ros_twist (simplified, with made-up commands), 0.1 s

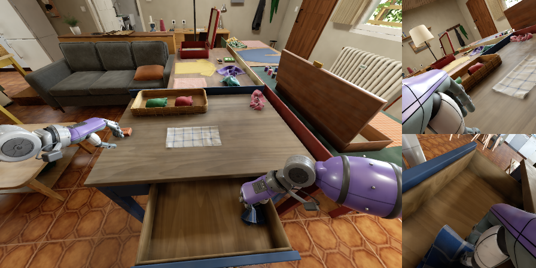R 330 -202 738, 0 -11 -99, 0 99 -11, 0, tips 15 40 124, 21 53 125, 5 51 125, -13 47 122. L 535 271 907, 25 -27 -93, -85 39 -34, 26, tips 15 -26 124, 21 -67 126, 4 -68 125, -13 -68 122. Base. Head -5 45. Camera 182 -7 1266, 70 -6 -71, -9 -100 0

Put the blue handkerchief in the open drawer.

right_twist: {linear: {x: 0.003, y: 0.037, z: -0.032}, angular: {x: -0.12, y: -0.02, z: 0.00}}
right_gripper: {position: 0.000}
right_thumb: {thumb_x: 0.000, thumb_y: 0.000, thumb_z: 0.000}
right_index: {index_x: 0.000, index_y: 0.000, index_z: 0.000}
right_middle: {middle_x: 0.000, middle_y: 0.000, middle_z: 0.000}
right_ring: {ring_x: 0.000, ring_y: 0.000, ring_z: 0.000}
left_twist: {linear: {x: 0.000, y: 0.000, z: 0.000}, angular: {x: 0.00, y: 0.00, z: 0.00}}
left_gripper: {position: 0.026}
left_thumb: {thumb_x: 0.000, thumb_y: 0.000, thumb_z: 0.000}
left_index: {index_x: 0.000, index_y: 0.000, index_z: 0.000}
left_middle: {middle_x: 0.000, middle_y: 0.000, middle_z: 0.000}
left_ring: {ring_x: 0.000, ring_y: 0.000, ring_z: 0.000}
cmd_vel: {linear: {x: 0.000, y: 0.000}, angular: {z: 0.00}}
head: {pan: 0.00, tilt: 0.00}
